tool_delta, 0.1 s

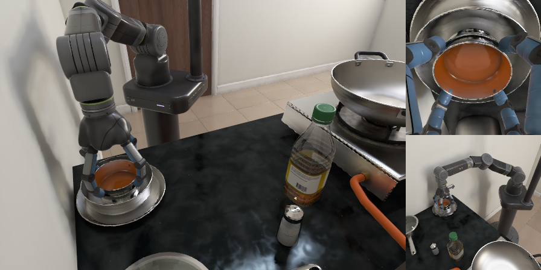R -189 403 423, 4 99 -10, 92 -8 -37, 90, tips 0 -55 147, 52 -1 147, 0 51 146, -52 -2 146. Camera 1323, -1 58 82, 100 1 0

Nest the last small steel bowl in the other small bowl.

R500500498500500500499t500499500i501500500m500501500r499500500
